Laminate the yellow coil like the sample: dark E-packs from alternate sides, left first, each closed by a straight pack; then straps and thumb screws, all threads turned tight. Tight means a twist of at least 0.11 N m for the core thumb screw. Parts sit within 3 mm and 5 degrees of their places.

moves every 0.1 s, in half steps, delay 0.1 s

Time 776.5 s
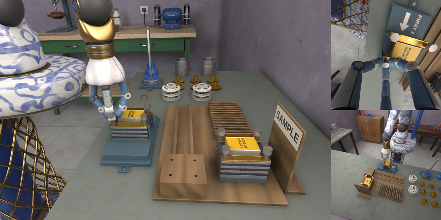C528 R463561370500600500590500457012t500485646i512507646m488507645e435427396

R498500499500616500500i494498497e517510537
R498500499500614500500
R498500499499616502500i494498498m503498499
R497500501501616503500
R499500502502618501500
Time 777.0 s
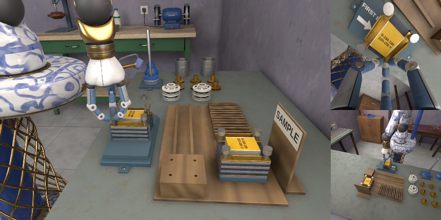C528 R463561369500600500501500400012t500485646i512507645m488507645e440429406

R500500500500616500500i494498497
R500500500499616502500m504498498
R500500500499616502500
R500500500499616502500e522526544
R500500500500616500500
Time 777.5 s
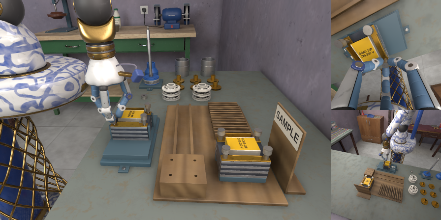C528 R463561369500600500406500465012t500485646i511507645m488507646e446435418

R500500500500616500500
R500500500500612500500t500501499i496499498m503498498
R500500500499590502500t500501500i499499500m501499500e515526533
R500500500499562502500t500499500i501500500m499500500
R500500500500530500500t500498500i501501500m499500500
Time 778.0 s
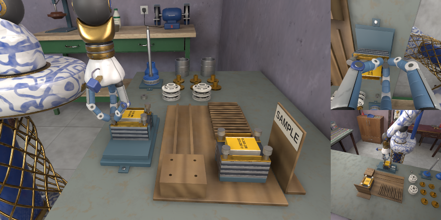C528 R462561369500600500418500557013t500485646i512507646m487508646e450442427

Rt500497500i501501500m498500500
Rt500497500i502502500m498501500
R500500500500500500500m498501500
R500500500500498500500i503502500
R500498500500478500500t500499500m498501500
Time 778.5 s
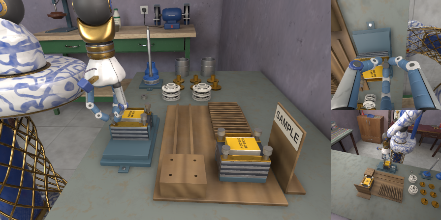C528 R463561369500600500423500564019t500482646i514508646m485509646e450442427

R500498500500452500500i502501500
R500498500500422500500t500499501i502501501
R500500500500398500500
R500500500500390500500e484478469
R500498500501388498500
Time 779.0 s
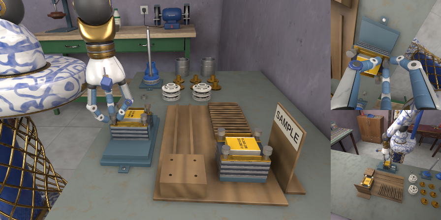C528 R463561369500600500401500513023t500480647i517510646m483510646e448438422

R499498502501384498500
R500500500500384500500
R500500500500388500500
R500500500501386498500
R500498500501386498500
